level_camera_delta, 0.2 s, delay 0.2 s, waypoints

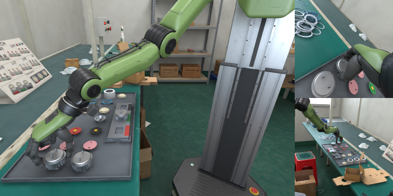R -248 351 357, -3 100 -1, -88 -3 -47, 49, tips 15 14 124, 24 78 125, 6 78 125, -10 40 66. Base. Camera 1150, 1 43 90, 100 -1 0

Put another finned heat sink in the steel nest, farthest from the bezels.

R512469512500500500483t502531493i499484497m499485496r500500498
